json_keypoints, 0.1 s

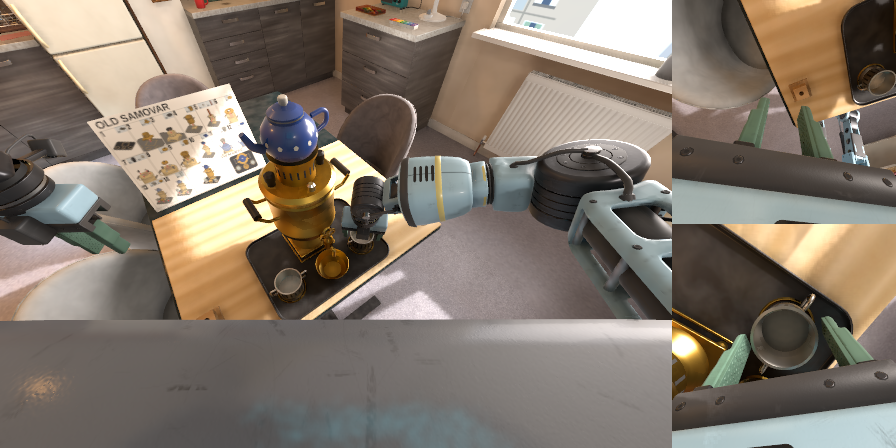R 502 -77 825, 20 -4 -98, -16 -99 1, 84. L 334 384 1051, 0 0 -100, 1 -100 0, 34. Base. Head 0 54. Camera 145 0 1377, 58 0 -81, 0 -100 0
{"right": {"points": [477.6, -71.3, 942.7, 510.3, -25.4, 824.7, 493.6, -128.0, 825.9]}, "left": {"points": [334.4, 384.5, 1171.0, 334.7, 356.8, 1051.1, 333.9, 411.1, 1050.9]}, "base": [0.0, 0.0, 0.000], "head": [-0.001, 0.950]}

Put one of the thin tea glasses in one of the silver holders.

{"right": {"points": [473.7, -72.4, 966.7, 506.3, -26.3, 848.7, 489.6, -129.0, 849.9]}, "left": {"points": [334.2, 384.4, 1171.1, 334.7, 356.7, 1051.2, 333.9, 411.1, 1051.0]}, "base": [0.1, 0.0, 0.000]}
